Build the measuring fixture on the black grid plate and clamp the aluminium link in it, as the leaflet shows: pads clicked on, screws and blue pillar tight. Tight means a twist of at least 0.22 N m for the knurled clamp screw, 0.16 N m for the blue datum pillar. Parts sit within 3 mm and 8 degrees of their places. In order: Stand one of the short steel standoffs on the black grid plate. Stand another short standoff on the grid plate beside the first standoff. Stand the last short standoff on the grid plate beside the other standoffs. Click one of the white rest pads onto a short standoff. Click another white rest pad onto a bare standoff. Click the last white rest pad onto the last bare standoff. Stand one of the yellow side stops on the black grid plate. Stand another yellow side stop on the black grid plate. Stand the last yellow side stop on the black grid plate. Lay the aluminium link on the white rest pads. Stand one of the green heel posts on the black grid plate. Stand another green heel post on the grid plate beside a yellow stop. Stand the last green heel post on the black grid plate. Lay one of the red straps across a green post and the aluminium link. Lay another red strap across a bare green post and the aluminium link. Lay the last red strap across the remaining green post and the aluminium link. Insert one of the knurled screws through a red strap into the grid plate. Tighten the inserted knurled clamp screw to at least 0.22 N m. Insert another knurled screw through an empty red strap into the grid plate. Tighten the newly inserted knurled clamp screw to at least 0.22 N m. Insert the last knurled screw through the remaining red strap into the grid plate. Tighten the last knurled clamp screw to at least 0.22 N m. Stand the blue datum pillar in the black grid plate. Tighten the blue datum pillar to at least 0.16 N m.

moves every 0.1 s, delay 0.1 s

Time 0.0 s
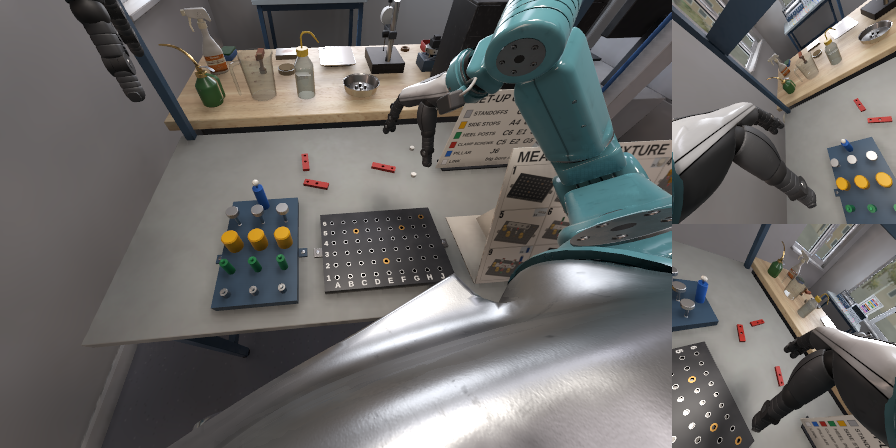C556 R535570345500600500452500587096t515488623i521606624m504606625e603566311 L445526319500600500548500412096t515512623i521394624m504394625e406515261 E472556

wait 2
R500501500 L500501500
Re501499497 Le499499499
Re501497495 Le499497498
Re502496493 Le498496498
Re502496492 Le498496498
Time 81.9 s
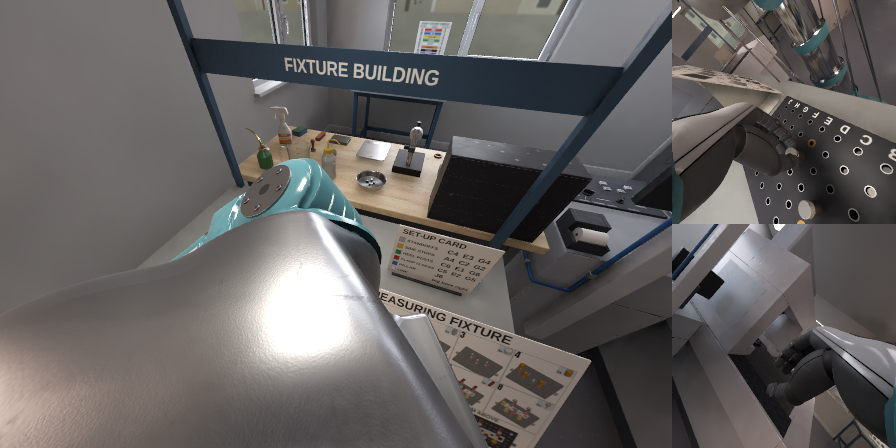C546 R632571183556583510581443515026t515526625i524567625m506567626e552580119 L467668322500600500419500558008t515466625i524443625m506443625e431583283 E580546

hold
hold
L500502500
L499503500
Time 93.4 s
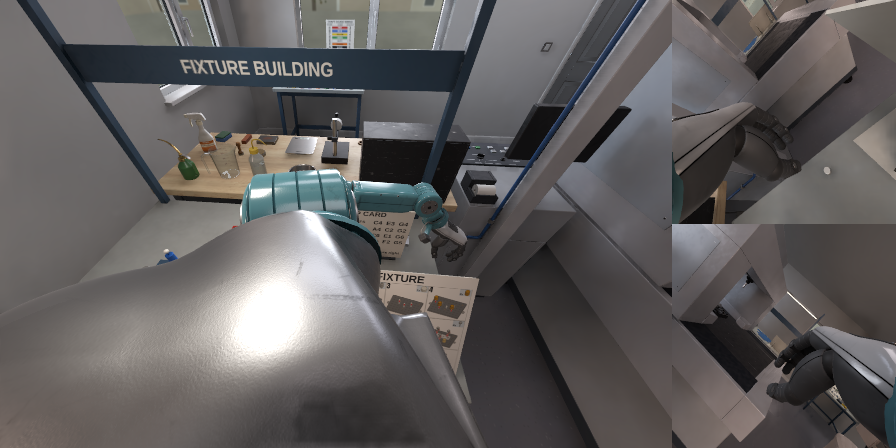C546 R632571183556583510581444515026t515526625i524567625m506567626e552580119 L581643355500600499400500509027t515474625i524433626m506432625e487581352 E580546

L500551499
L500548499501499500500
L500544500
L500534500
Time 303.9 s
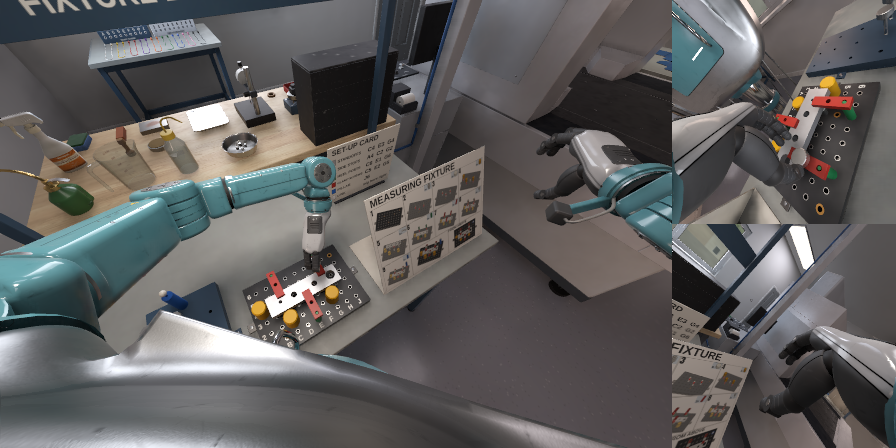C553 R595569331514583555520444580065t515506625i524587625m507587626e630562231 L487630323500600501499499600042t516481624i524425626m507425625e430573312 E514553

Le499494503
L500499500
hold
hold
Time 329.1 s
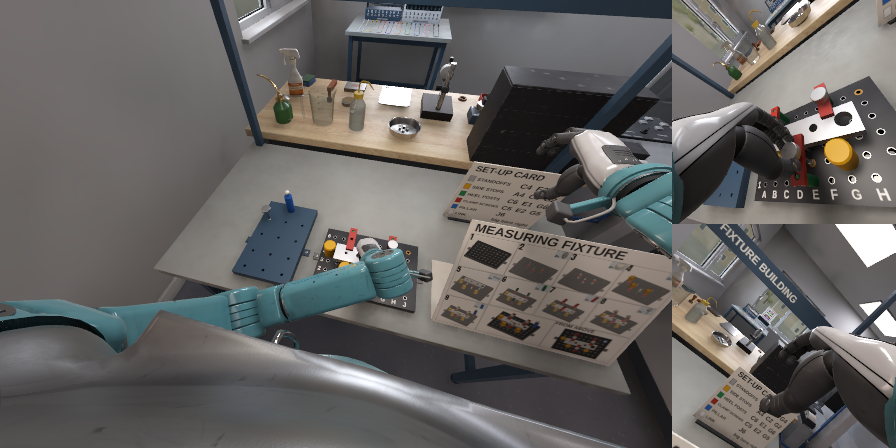C553 R595569331514583554520444580065t515506625i524587625m507587626e630562231 L521640318500600500521500402025t515474625i524434626m507434626e457605276 E514553

L500501500500544500500t501483495i498509497m499507497
L500500500500553500500
L500500501499555500500t501484495i499510497m500508497e453482530
L500500500499556500500
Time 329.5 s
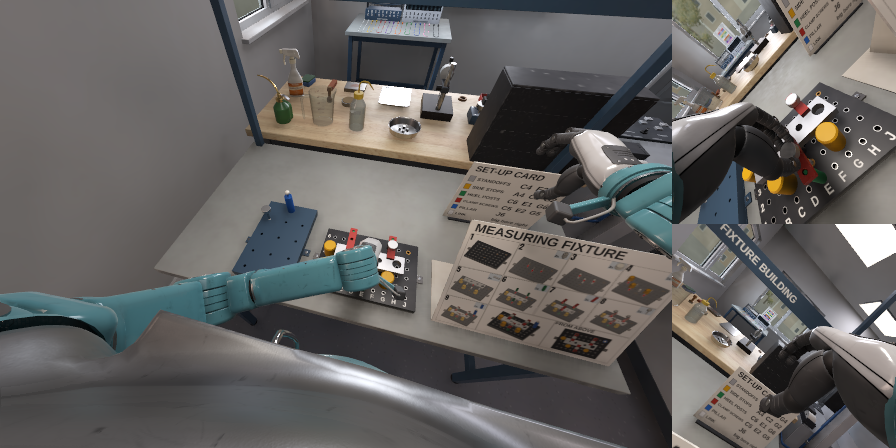C553 R595569331514583555520444580065t515506625i524587625m507587626e631562231 L522640318500600500460500408022t516471624i524434626m506435625e442604283 E514553

L500500500499556500500
L500500500499556499500
L500500499499555499500
L500500500499553499500
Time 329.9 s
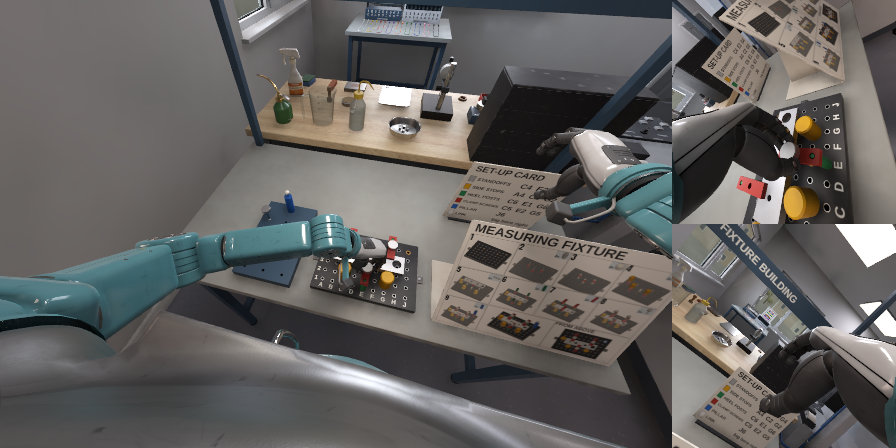C553 R595569331514583554520444580065t515506625i524587625m507587626e631562231 L521640318499600501403499476021t515471624i525435625m506435625e427588300 E514553

L500500500499551500500e513468530
L500500500499550500500
L500500500499551500500
L500500500499552499500
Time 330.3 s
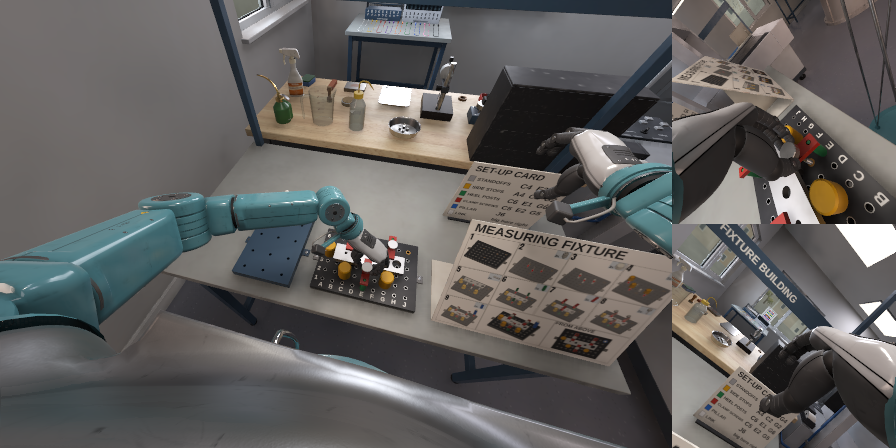C553 R595569331514583554520444580065t515506625i524587625m507587626e630562231 L521640318499600500412499548021t516471624i525435625m506435625e436578310 E514553

L500500499499554499500t500484496
L500500499500555500500
L500500499501556500500
L500500499501556500500
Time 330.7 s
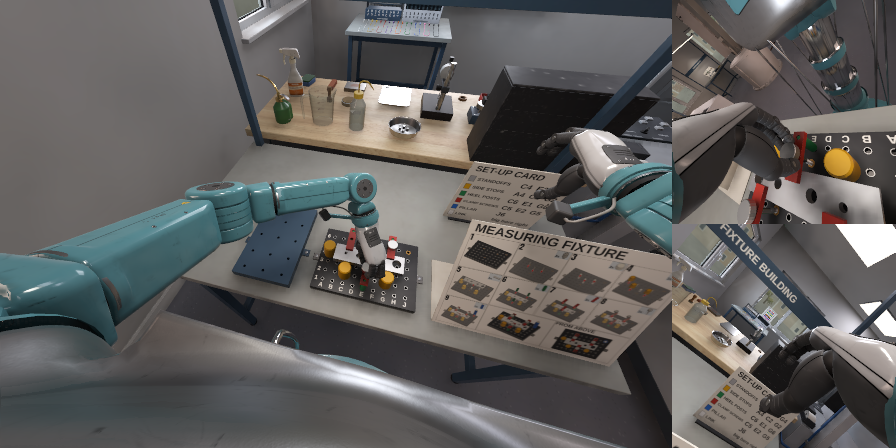C553 R595569331514583554520444580065t515506625i524587625m507587626e630562231 L521640318501600500473500596021t515472624i525436625m506435625e458574311 E514553

L500500499500555501500
L500500499500555501500e556483483
L500500499501556500500
L500500499501556500500i498507498m501506498
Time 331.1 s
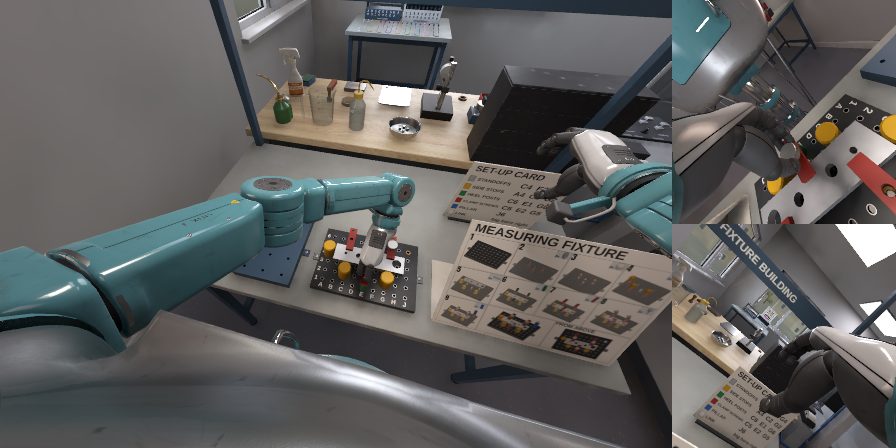C553 R595569331514583554520444580065t515506625i524587625m507587626e630562231 L521640318501600499541501591022t515473625i525436625m506436625e476569307 E514553

L500500499501556501500
L500500500501542501500
L500500500501520500500
hold
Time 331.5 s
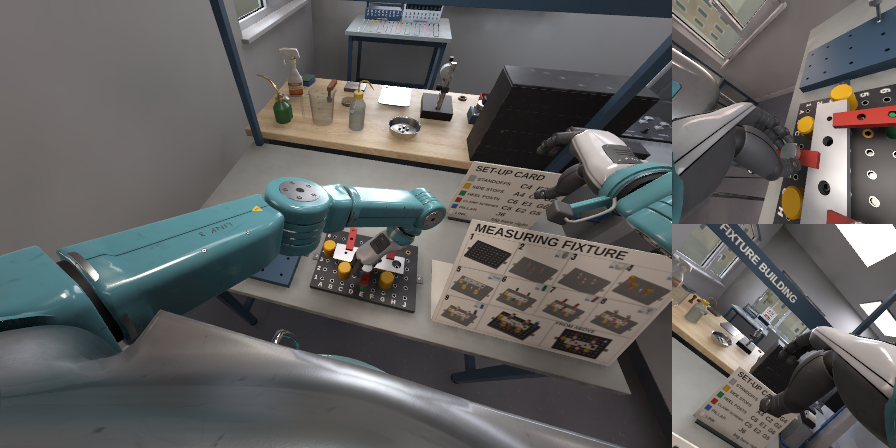C553 R595569331514583554520444580065t515506625i524587625m507587626e630562231 L521640318500600500589500545022t516473625i524436625m507436625e485567303 E514553

L499500500500501500500
hold
hold
Lt499483495m500506498
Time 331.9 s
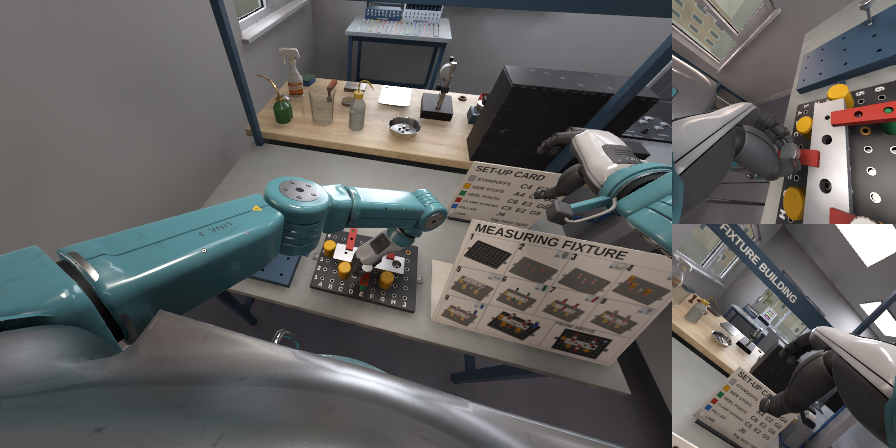C553 R595569331514583554520444580065t515506625i524587625m507587626e630562231 L521640318500600499590500544022t515473625i524436625m507436625e485566303 E514553

L500500499501499500500t500492498i499504499m500503499
L500500499501494500500t501500500i500499500m500499500
L500500500500476500500t500501500
L500500500500456500500t500501500i500498500m500498500
L499501500501446500500t500501500i500498500m500498500e480504513
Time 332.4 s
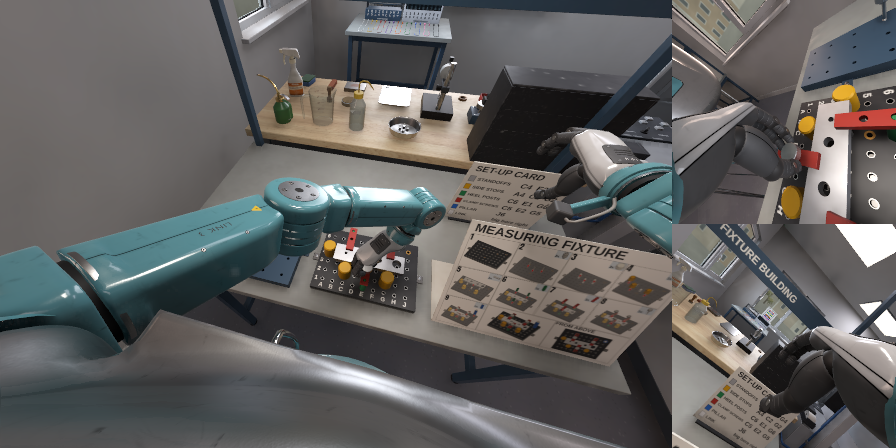C553 R595569331514583555520444580065t515506625i524587625m507587626e630562231 L522640318500600500577500564026t515475625i524434626m507434625e484567303 E514553

L499501501501444500500t501503500i500497500m500497500
L499500501500445500500t501504500i500496500m500496500
L500500500500445499500t500502500
L500500500500444499500e438514514
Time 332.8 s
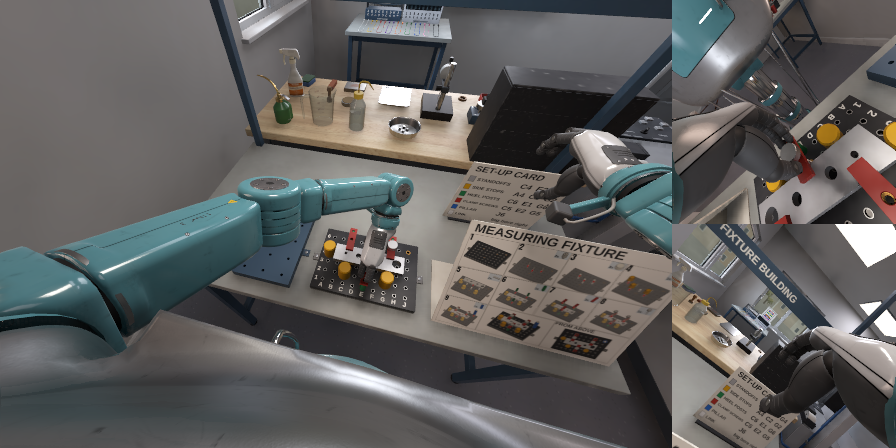C553 R595569331514583555520444580065t515506625i524587625m507587626e630562231 L521640318499600500516500599032t516478625i524431626m507431625e473570309 E514553

L500500500500444499500t500499500
L499500500500444499500i499500500
L499500500500444499500
L500500499500444499500
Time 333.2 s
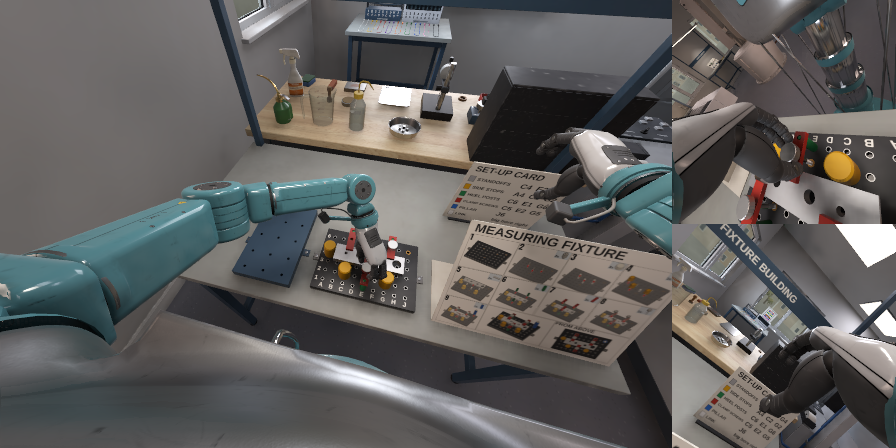C553 R595569331514583555520444580065t515506625i524587625m507587626e630562231 L521640318499600501439499580033t516478625i524429626m507429625e447576312 E514553

L501500498500445499500e457518483
L500500498500448499500
L500500499501450499500e478523477
L501500499501449499500
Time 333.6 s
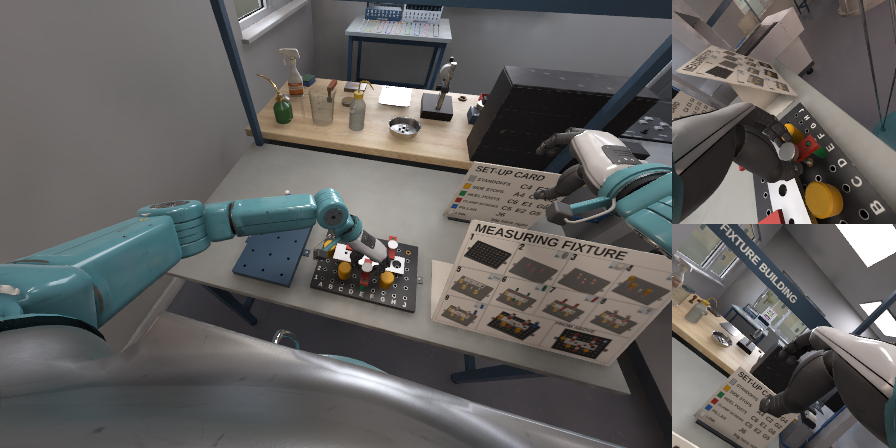C553 R595569331514583554520444580065t515506625i524587625m507587626e630562231 L521640318498600499400498503033t516478625i523429626m507429625e428585304 E514553

L502500499501447499500
L502499500502445499500
L501498500502444500500
L501499500501444500500
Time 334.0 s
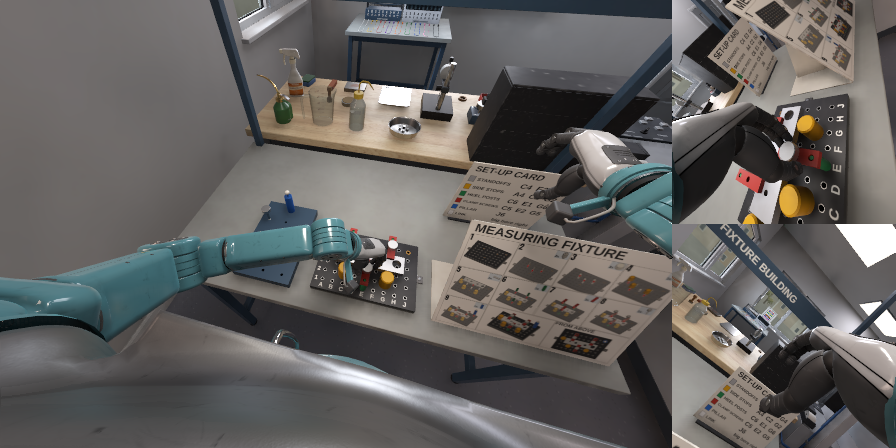C553 R595569331514583554520444580065t515506625i524587625m507587626e630562231 L521640318499600499420499440033t516478625i523429626m507429625e430595294 E514553

L501499500501444500500
L500499500502444501500
L500499499501445501500e554507475
L501499498501460501500
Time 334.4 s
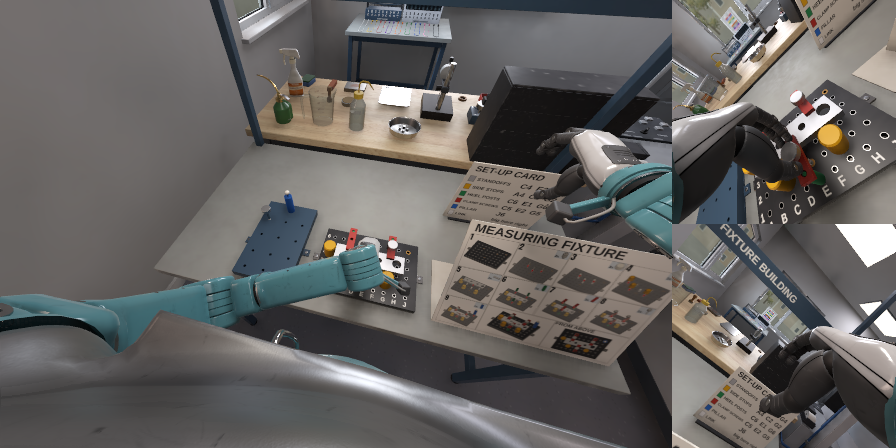C553 R595569331514583554520444580065t515506625i524587625m507587626e630562231 L521640318501600499499499400033t516478625i523429626m507429625e453606277 E514553

L501499498501482501500
hold
hold
Lt500497500i500502500m500501500
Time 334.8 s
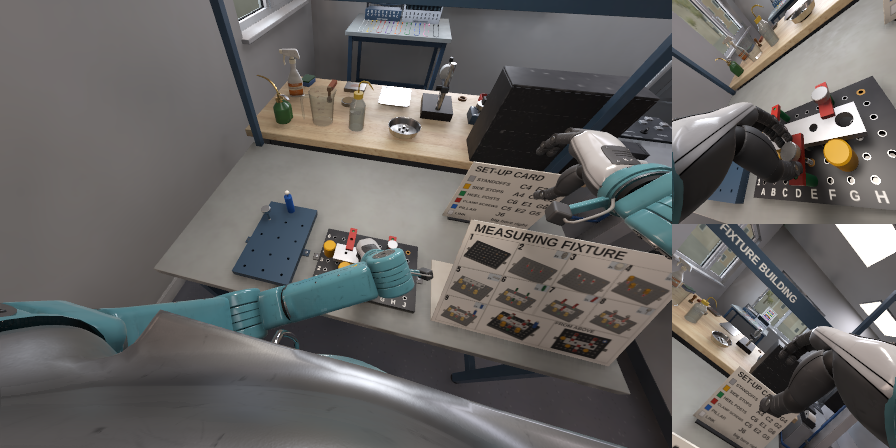C553 R595569331514583554520444580065t515506625i524587625m507587626e630562231 L521640318500600500525500403033t516478625i523429626m507429625e457606276 E514553

L501500500500501500500t500493500i500506500m500505500
L500500500500502500500
Lt499494500i500506500m500505500
L500500500500503500500t500496498i500502499m500501499
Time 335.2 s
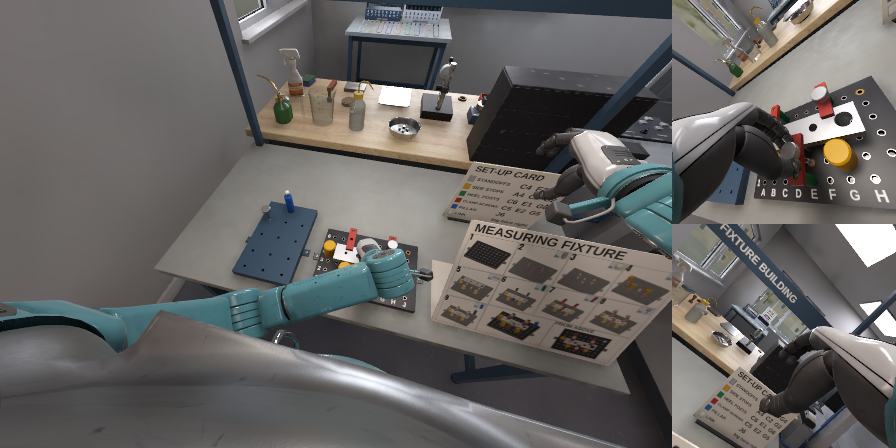C553 R595569331514583554520444580065t515506625i524587625m507587626e630562231 L521640318500600500523500403025t516473625i524433626m507433626e457606276 E514553

L500500500500507500500t500490497i499505498m499503498
L500500500500525500500t500484495i499508497m499506497
L500500501500544500500t500483495m499507498e457496521
L500500500500553500500i499508498
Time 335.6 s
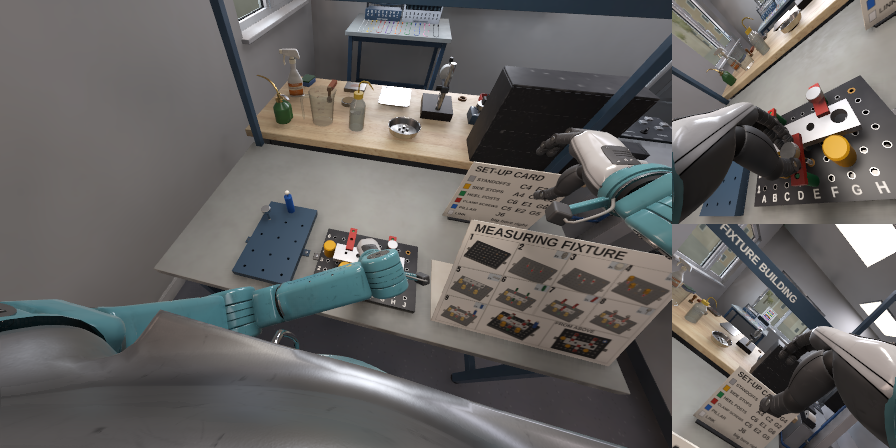C553 R595569331514583554520444580065t515506625i524587625m507587626e630562231 L521640318500600500507500400023t516472624i524434625m506434625e452606277 E514553

L500500500500555500500m500506498
L500500500499556500500e457475533
L500500500499556499500
L500500500499556499500
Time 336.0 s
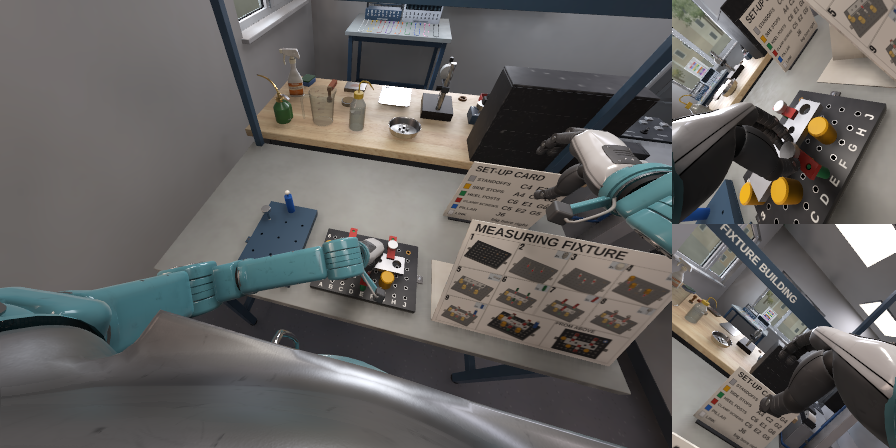C553 R595569331514583555520444580065t515506625i524587625m507587626e630562231 L521640318499600500427499432022t515471624i524434625m506434625e430596293 E514553

L500500500499555500500
L500500500499553500500
L500500500499550499500
L500500500499549499500
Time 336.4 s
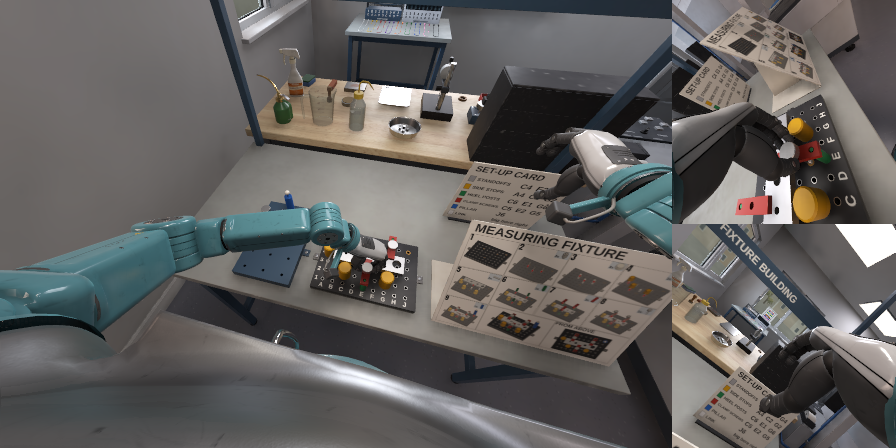C553 R595569331514583554520444580065t515506625i524587625m507587626e630562231 L521640318499600501400499503022t514471624i524434625m506434625e429582306 E514553

L500500500499549500500
L501500500499551500500
L501500499500554500500t503485496i499509498
L501500499500555500500
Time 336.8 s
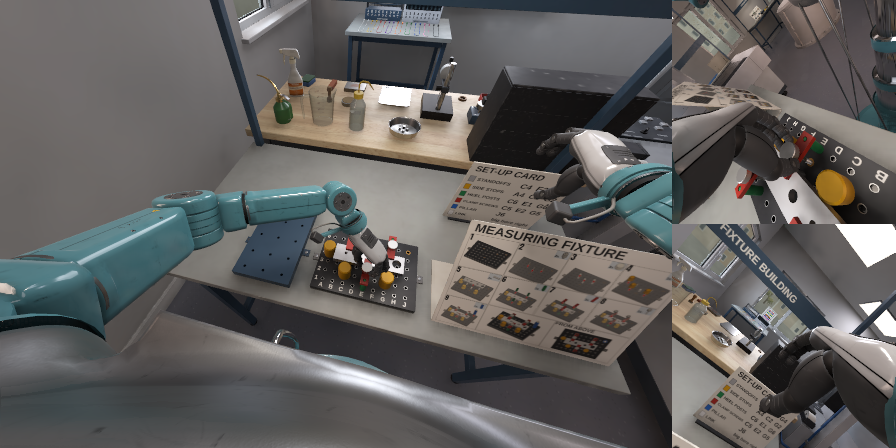C553 R595569331514583554520444580065t515506625i524587625m507587626e630562231 L521640318500600500421500562022t515471624i524434625m506434625e440578310 E514553

L500500499500556500500
L500500499500556500500e562482495
L500500499501556501500
L500500499501556501500
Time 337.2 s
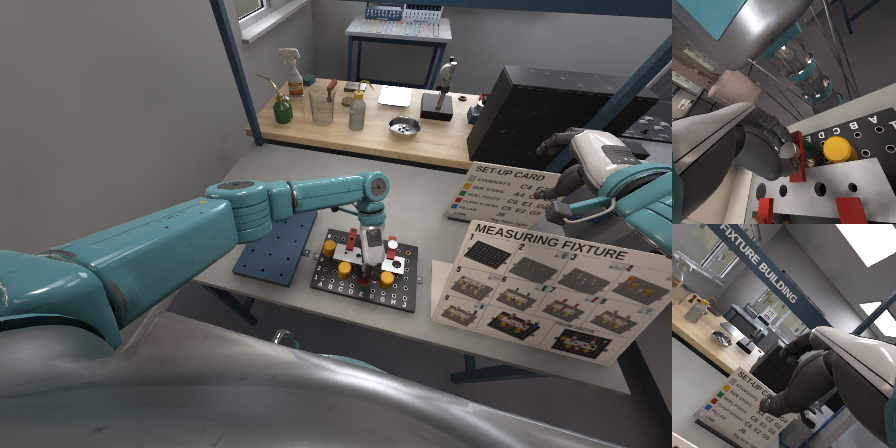C553 R595569331514583554520444580065t515506625i524587625m507587626e630562231 L521640318501600500500500600022t515472624i524435625m506434625e470571309 E514553

L500500499501556501500
L499500499501556501500
L499499499501556501500
L499500500501544501500e508494497
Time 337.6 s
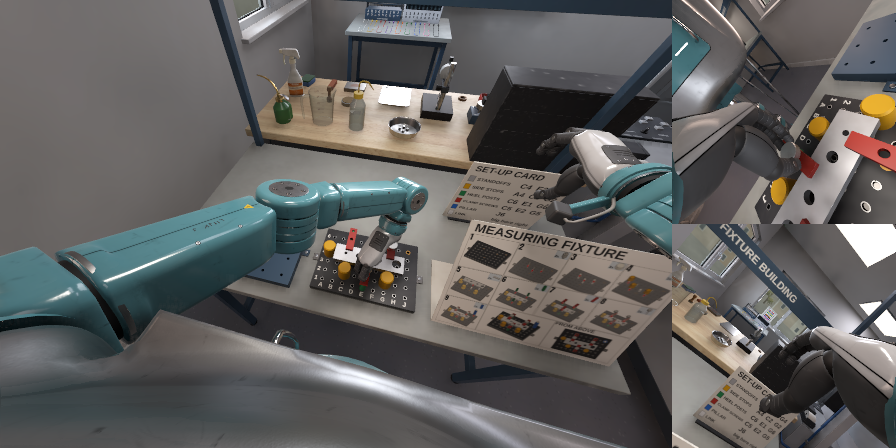C553 R595569331514583554520444580065t515506625i524587625m507587626e630562231 L521640318501600500573500569022t516472625i524435625m506435625e485567302 E514553

L499500500501522500500
hold
L499500500500501500500
hold
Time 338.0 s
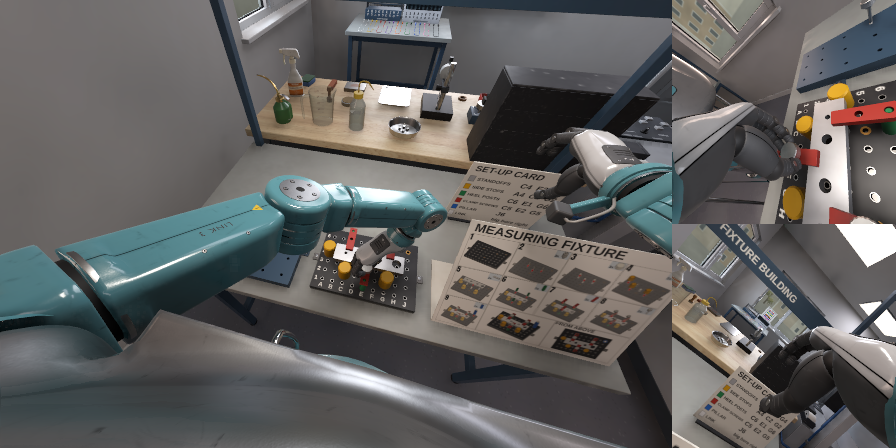C553 R595569331514583554520444580065t515506625i524587625m507587626e630562231 L522640318500600500589500545022t516472625i524435625m506435624e485566303 E514553

hold
L499500500501499500500t500491498i499504499m500502499
L499500500501494500500t499500500i500501500m500501500
L499500500501475500500t500501500i500499500m500499500
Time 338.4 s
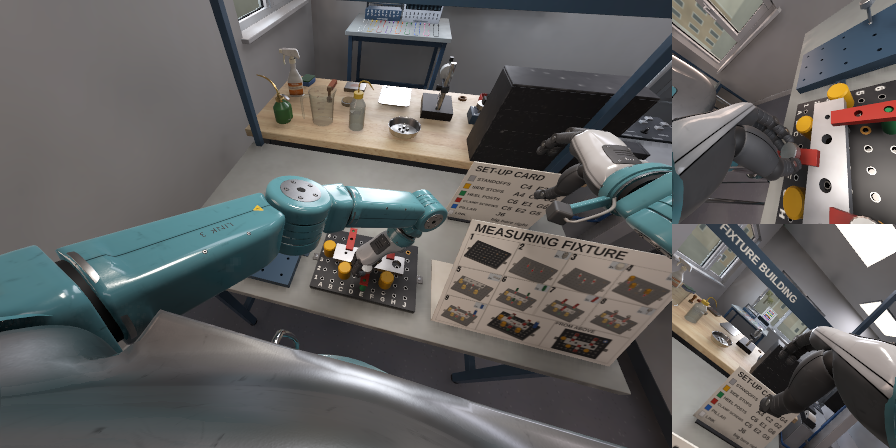C553 R595569331514583554520444580065t515506625i524587625m507587626e630562231 L522640318500600500589500546023t516473625i524435626m506435625e486566303 E514553

L500500500501456500500t501501500i500498500m500498500
L500501500500446500500t501501500i500497500m500497500
L499501500500444500500t501502500i500497500m500497500
L499501501500444500500t501503500i500497500m500497500e453510520
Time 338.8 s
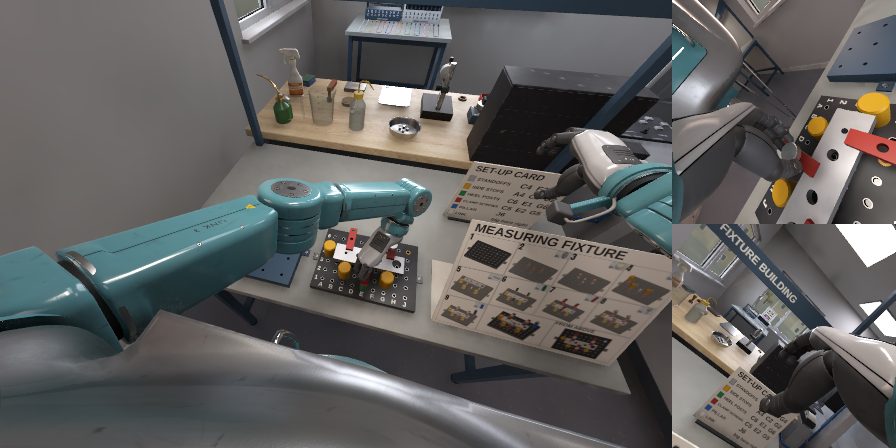C553 R595569331514583555520444580065t515506625i524587625m507587626e630562231 L522640318500600500544500590028t516476625i524432626m506432625e477569306 E514553

L499500501500444500500m500499500
L500500500500444499500t500502499i500498499m500499500
L500500500500444499500t499500500i500499500
L499500500500444499500e438513501
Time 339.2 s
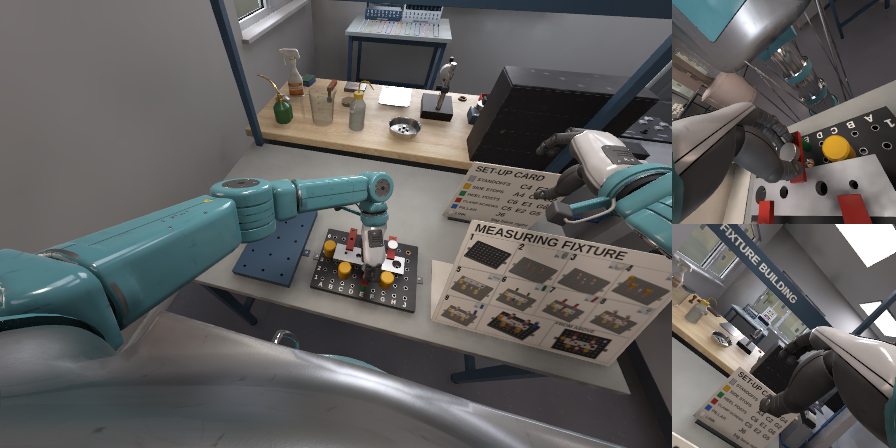C553 R595569331514583555520444580065t515506625i524587625m507587626e630562231 L522640318499600501475499597033t517478625i524430625m506431625e460574311 E514553

L500500499500444499500t499499500m500499500
L500500499500447499500
L500500499500450499500
L500500499500452499500e469512487
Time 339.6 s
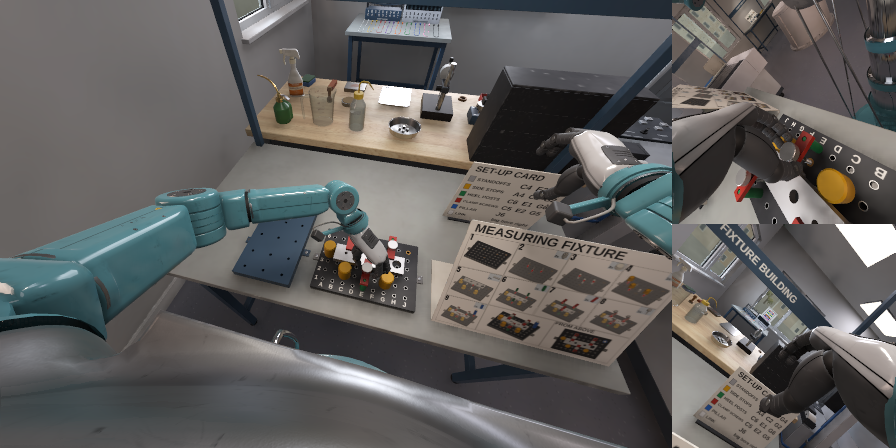C553 R595569331514583555520444580065t515506625i524587625m507587626e630562231 L521641318499600500413499549033t516477625i524429626m506430625e437578310 E514553

L501500498501453499500
L501500498501452499500
L501499499501449499500
L501499500501445499500
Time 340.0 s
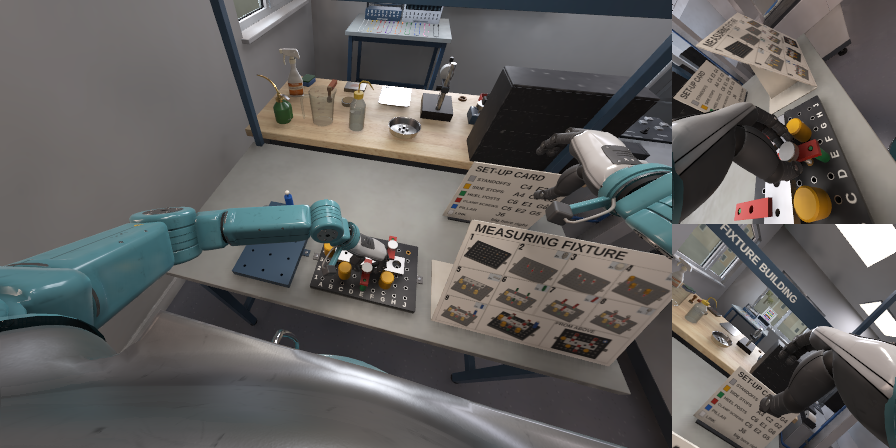C553 R595569331514583554520444580065t515506625i524587625m507587626e630562231 L521641318499600500404499472033t516477625i524429626m506429625e427588300 E514553

L501499500501443499500
L501500500501443500500
L501500500501444501500
L500499499501452501500
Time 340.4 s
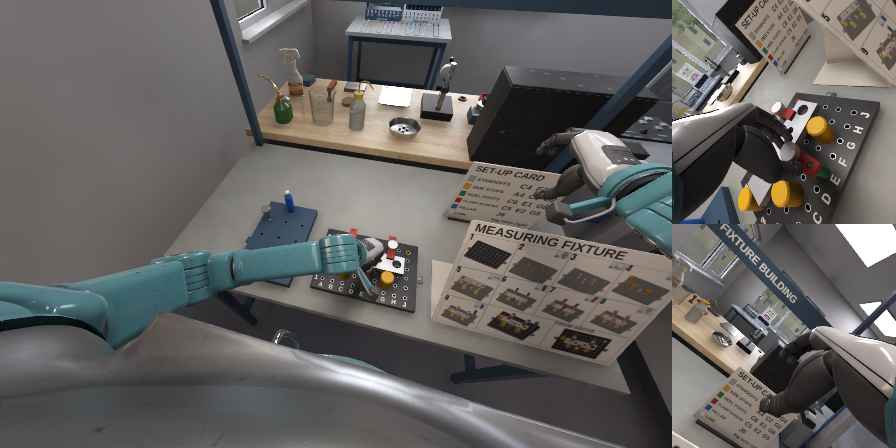C553 R595569331514583554520444580065t515506625i524587625m507587626e630562231 L522640318500600499455499411033t516477625i524429626m506429625e440602286 E514553

L500499498501473501500
L500500499501491501500
hold
hold
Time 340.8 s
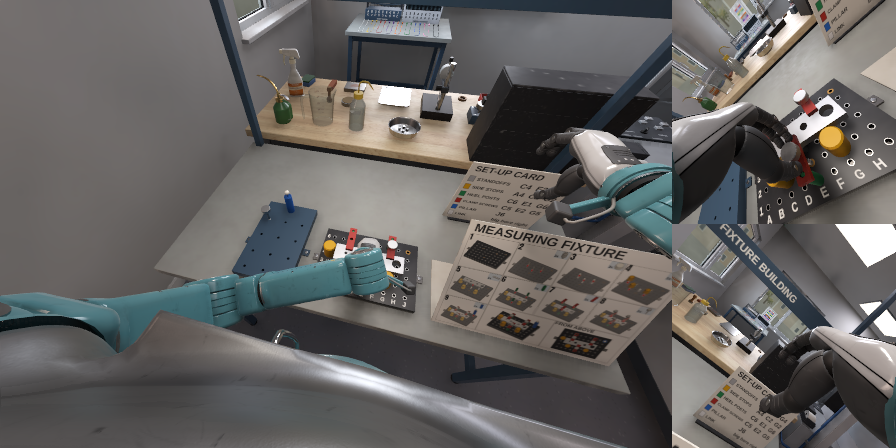C553 R595569331514583554520444580065t515506625i524587625m507587626e630562231 L521640318500600500488500401033t516477625i524429626m506429625e446604282 E514553

L501500499500501500500t500495500i500505500m500503501
Li500506500m500504501
L500500500500502500500t500495500i500506500m500504500
Lt499500500m500506500
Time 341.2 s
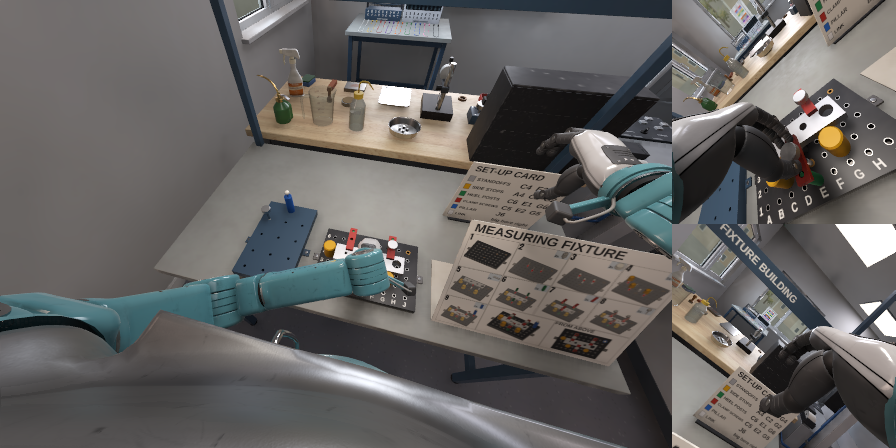C553 R595569331514583554520444580065t515506625i524587625m507587626e630562231 L522640318500600500487500401026t516474625i524433626m506432626e446604282 E514553

L500500500500503500500i500501500
L500500500500507500500t500495499i499504499m500501499
L499501500500525500500t501488497i499506498m500503498e477491516
L499501500499544500500t501486497i499507498m500504498
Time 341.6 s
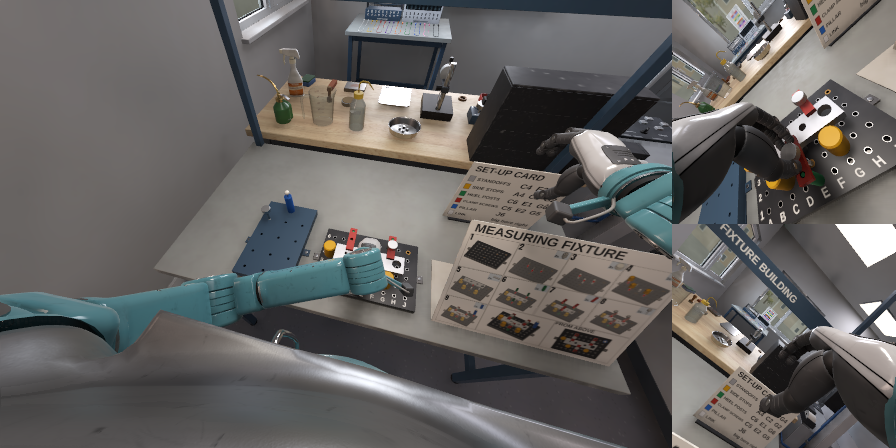C553 R595569331514583554520444580065t515506625i524587625m507587626e630562231 L522640318500600500477500403024t516474625i524435626m506434626e442602285 E514553

L499500500499554500500t500487497i499507498m500505498
L499500500500556500500t500486497i499508498m500506498
L500501500500556500500t500485496
L499501500499555500500i498509497m500507497
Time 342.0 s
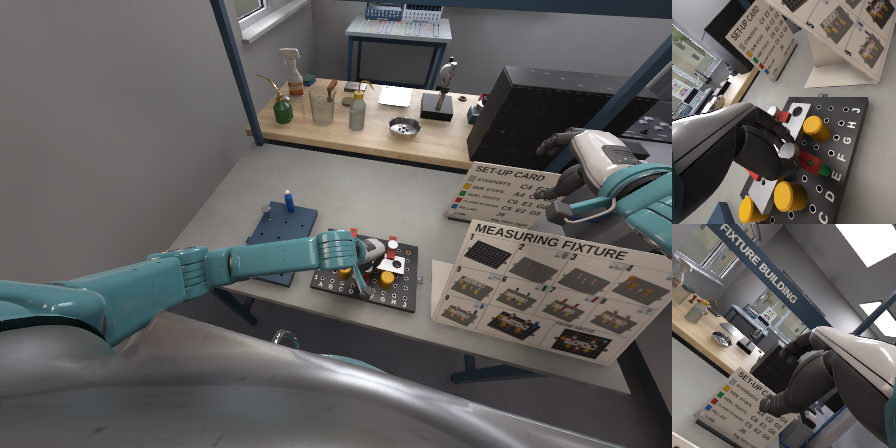C553 R595569331514583555520444580065t515506625i524587625m507587626e630562231 L522640317499600501416500446022t516472624i524435626m506434625e428591298 E514553

L499500500498553500500
L500500501499550500500e511467529
L500500501499549499500
L500500501499549499500
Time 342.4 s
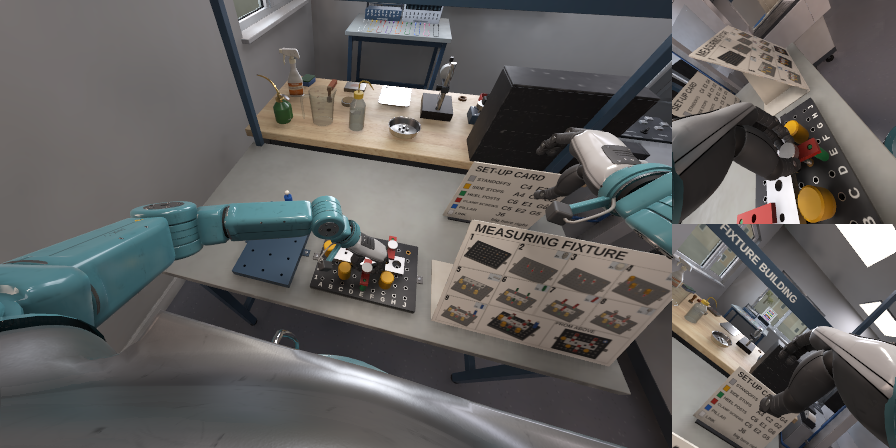C553 R595569331514583554520444580065t515506625i524587625m507587626e630562231 L521640317499600500401499510022t516472624i524436625m506434625e429580308 E514553

L500500501499550500500
L501500500500552500500
L501500500500555500500
L501500500500556500500
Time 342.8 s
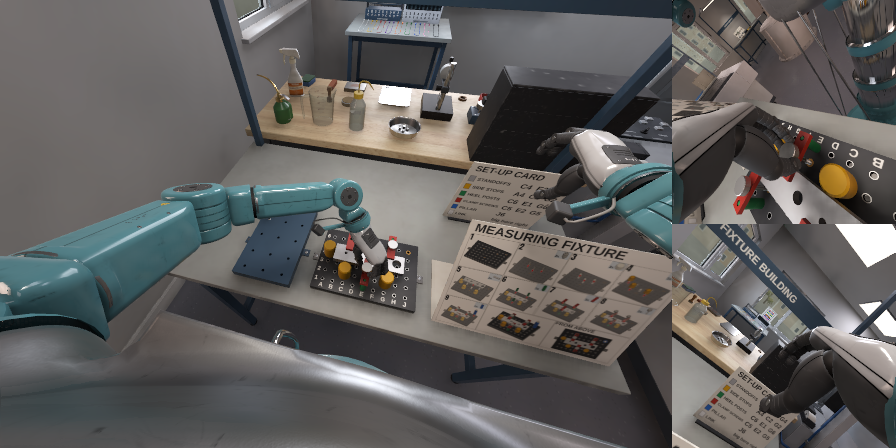C553 R595569331514583554520444580065t515506625i524587625m507587626e630562231 L521641318500600500433499574022t516472624i524435625m506434625e444576312 E514553

L501500499500556500500e563483494
L501500499500556500500t499485495i499508498
L500500499500556500500
L500499499501556501500
